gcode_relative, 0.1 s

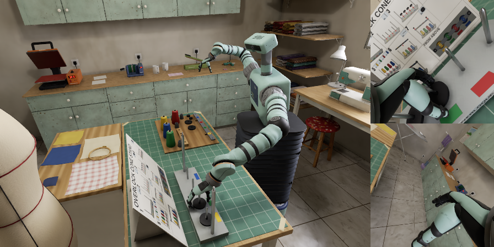R 400 -398 1142, 0 -1 -100, 91 -42 0, 81, tips 13 -10 103, 18 89 104, 3 90 105. L 477 698 896, 0 0 -100, -95 -32 0, 62, tips 12 -2 105, 20 -77 105, 5 -77 106. Base. Camera 488 1316 1607, 5 -88 -48, -100 -3 -4

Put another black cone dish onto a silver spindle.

T2 G91 G1 X-0.8 Y-3.2 Z15.9 A-0.1 B0.1 C-0.3 S65.5
T2 M100 (thumb) 1.0 1.1 0.0
T2 M100 (index) 0.0 -1.8 1.0
T2 M100 (middle) 0.1 -1.4 0.0
